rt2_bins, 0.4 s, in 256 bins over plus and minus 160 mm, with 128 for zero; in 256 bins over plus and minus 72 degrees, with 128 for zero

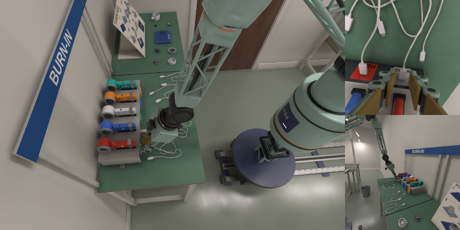R 872 88 74, 49 2 -87, -2 100 1, 30. Base. Camera 762 433 892, -4 -52 -85, -100 8 -1

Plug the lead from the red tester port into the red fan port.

0 114 131 146 141 126 105 194 128 128 128
